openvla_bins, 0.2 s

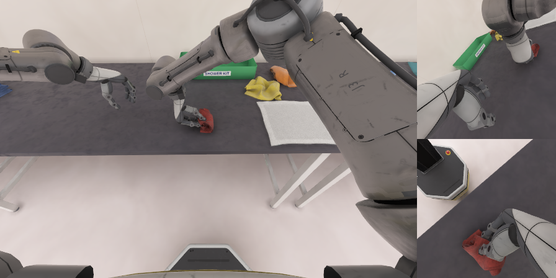R -32 -72 647, 77 27 57, -59 62 51, 7, tips 16 35 136, 26 57 136, 7 59 136, -11 50 129. L -316 -137 588, 0 66 75, -58 61 -54, 40, tips 14 -23 134, 25 -79 136, 7 -79 135, -11 -79 132. Base. Head 0 49. Camera 479, 0 -66 -75

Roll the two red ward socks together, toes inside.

127 129 128 128 128 130 0 128 128 128 128 128 128 128 128 128 128 128 128 128 128 128 128 128 128 99 128 128 128 128 128 128 128 128 128 128 128 128 128 128 128 128 128
